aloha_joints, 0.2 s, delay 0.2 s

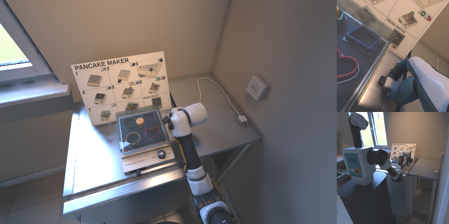R joints 30 8 108 9 -96 10, 552 -259 886, 1 10 -100, 100 -9 0, 22, tips 14 27 124, 24 64 125, 6 65 125, -10 43 56, -22 42 51. Torso joints 288. Base. Camera 164 -65 1503, 59 -25 -77, -38 -93 0
[0.529, 0.141, 1.882, 0.159, -1.675, 0.179, 0.23, 0.014, 0.027, 0.124, 0.024, 0.064, 0.125, 0.006, 0.065, 0.125, -0.010, 0.043, 0.056, -0.022, 0.042, 0.051, 0.288, 0.000, 0.000, 0.000]

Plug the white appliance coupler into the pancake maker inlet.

[0.547, 0.063, 1.866, 0.037, -1.689, 0.158, 0.08, 0.017, 0.054, 0.115, 0.022, 0.049, 0.120, 0.006, 0.052, 0.120, -0.010, 0.043, 0.056, -0.021, 0.042, 0.051, 0.288, 0.000, 0.000, -0.001]
